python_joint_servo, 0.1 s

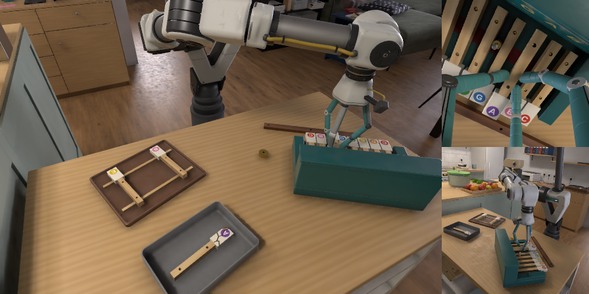R joints 131 3 -111 64 -60 83 -1, 641 132 65, 0 2 -100, -55 -84 -1, 14, tips 0 -16 200, 9 7 199, -10 7 199. Torso joints 139. Base. Camera 1036 -367 536, -70 29 -65, 39 92 0
arm.servo_j([2.279, 0.044, -1.936, 1.125, -1.048, 1.441, -0.019])
arm.gripper.move(0.014)
arm.move_thumb(0.000, -0.016, 0.200)
arm.move_index(0.009, 0.007, 0.199)
arm.move_middle(-0.010, 0.007, 0.199)
torso.move(0.139)
base.move(0.000, 0.000, 0.000)

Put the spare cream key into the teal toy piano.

arm.servo_j([2.277, 0.045, -1.937, 1.126, -1.049, 1.439, -0.020])
arm.gripper.move(0.000)
arm.move_thumb(0.000, -0.012, 0.198)
arm.move_index(0.008, 0.004, 0.198)
arm.move_middle(-0.009, 0.004, 0.198)
